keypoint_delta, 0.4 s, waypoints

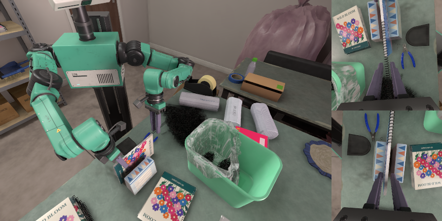R -156 576 324, 19 97 16, 76 -5 -65, 20. L -35 549 469, 1 97 -24, -75 17 64, 18. Camera 708, 1 68 73, 100 -1 0

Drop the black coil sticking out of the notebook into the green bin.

R501507501509500491491501507 L500504499499500501499500501
